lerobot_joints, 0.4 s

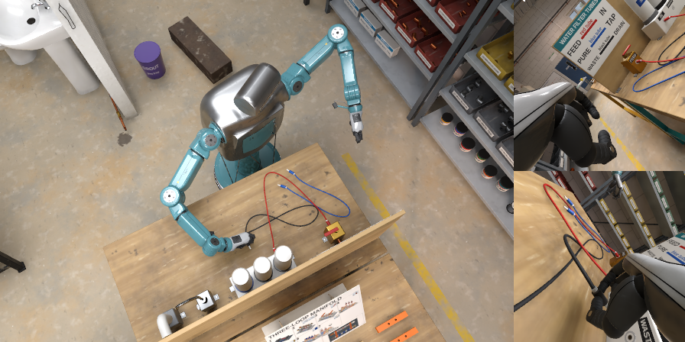R joints 64 70 -55 82 129 -62 -89, 542 -360 51, 28 21 -94, 16 95 26, 2, tips 17 34 106, 18 57 108, 6 45 63. L joints 39 110 -30 132 79 -20 17, 478 339 179, 36 -5 -93, -81 47 -34, 14, tips 18 -27 106, 17 -67 108, 6 -43 74. Torso joints 201. Base. Camera 909 -511 1897, -32 20 -93, 60 80 -3
{"right_j1.pos": 63.9, "right_j2.pos": 70.2, "right_j3.pos": -54.6, "right_j4.pos": 82.3, "right_j5.pos": 128.8, "right_j6.pos": -62.5, "right_j7.pos": -89.5, "right_grip.pos": 2, "right_thumb_x.pos": 17.4, "right_thumb_y.pos": 34.3, "right_thumb_z.pos": 105.8, "right_index_x.pos": 18.4, "right_index_y.pos": 57.4, "right_index_z.pos": 107.9, "right_middle_x.pos": 6.5, "right_middle_y.pos": 44.6, "right_middle_z.pos": 62.6, "left_j1.pos": 38.6, "left_j2.pos": 110.3, "left_j3.pos": -30.4, "left_j4.pos": 132.4, "left_j5.pos": 79.3, "left_j6.pos": -19.6, "left_j7.pos": 16.8, "left_grip.pos": 14, "left_thumb_x.pos": 17.7, "left_thumb_y.pos": -26.6, "left_thumb_z.pos": 105.9, "left_index_x.pos": 17.2, "left_index_y.pos": -67.2, "left_index_z.pos": 108.1, "left_middle_x.pos": 6.4, "left_middle_y.pos": -43.3, "left_middle_z.pos": 73.7, "t1.pos": 201.5, "forward.pos": 0.0, "left.pos": 0.0, "turn_left.pos": 0.0}

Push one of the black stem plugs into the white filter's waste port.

{"right_j1.pos": 71.6, "right_j2.pos": 57.7, "right_j3.pos": -54.3, "right_j4.pos": 61.9, "right_j5.pos": 123.5, "right_j6.pos": -71.7, "right_j7.pos": -93.1, "right_grip.pos": 0, "right_thumb_x.pos": 18.4, "right_thumb_y.pos": 45.3, "right_thumb_z.pos": 100.7, "right_index_x.pos": 20.8, "right_index_y.pos": 45.2, "right_index_z.pos": 100.6, "right_middle_x.pos": 6.5, "right_middle_y.pos": 43.9, "right_middle_z.pos": 63.1, "left_j1.pos": 38.7, "left_j2.pos": 110.3, "left_j3.pos": -30.5, "left_j4.pos": 132.4, "left_j5.pos": 79.4, "left_j6.pos": -19.5, "left_j7.pos": 16.8, "left_grip.pos": 14, "left_thumb_x.pos": 17.5, "left_thumb_y.pos": -26.5, "left_thumb_z.pos": 106.4, "left_index_x.pos": 17.2, "left_index_y.pos": -66.6, "left_index_z.pos": 107.8, "left_middle_x.pos": 6.3, "left_middle_y.pos": -43.3, "left_middle_z.pos": 73.1, "t1.pos": 201.5, "forward.pos": 0.1, "left.pos": 0.1, "turn_left.pos": 0.0}
